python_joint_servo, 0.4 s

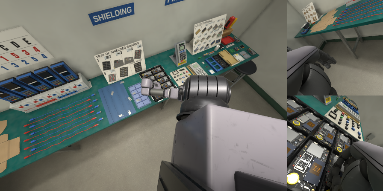R joints -15 26 79 6 -95 146, 180 -548 1, 0 -1 -100, -84 -55 0, 0, tips 15 40 106, 21 49 107, 5 44 69, -11 40 61, -27 37 56. L joints -43 42 134 9 -52 37, 300 357 193, 0 0 -100, -100 0 0, 96, tips 15 12 123, 26 -105 124, 5 -106 125, -16 -106 122, -40 -102 103. Torso joints 614. Base. Head -76 66. Camera 175 -59 901, 10 -40 -91, -97 -24 0
right.servo_j([-0.270, 0.461, 1.384, 0.100, -1.659, 2.547])
right.gripper.move(0.000)
right.move_thumb(0.015, 0.040, 0.106)
right.move_index(0.021, 0.049, 0.107)
right.move_middle(0.005, 0.044, 0.069)
right.move_ring(-0.011, 0.040, 0.061)
right.move_little(-0.027, 0.037, 0.056)
left.servo_j([-0.746, 0.740, 2.343, 0.153, -0.911, 0.639])
left.gripper.move(0.096)
left.move_thumb(0.015, 0.012, 0.123)
left.move_index(0.026, -0.105, 0.124)
left.move_middle(0.005, -0.106, 0.125)
left.move_ring(-0.016, -0.106, 0.122)
left.move_little(-0.040, -0.102, 0.103)
torso.move(0.614)
base.move(0.000, 0.000, 0.000)
head.move(-1.326, 1.148)

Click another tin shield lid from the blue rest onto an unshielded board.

right.servo_j([-0.264, 0.451, 1.365, 0.106, -1.648, 2.537])
right.gripper.move(0.001)
right.move_thumb(0.016, 0.041, 0.107)
right.move_index(0.021, 0.049, 0.108)
right.move_middle(0.005, 0.044, 0.068)
right.move_ring(-0.011, 0.040, 0.060)
right.move_little(-0.027, 0.038, 0.054)
left.servo_j([-0.762, 0.774, 2.345, 0.145, -0.899, 0.676])
torso.move(0.613)
head.move(-1.325, 1.148)
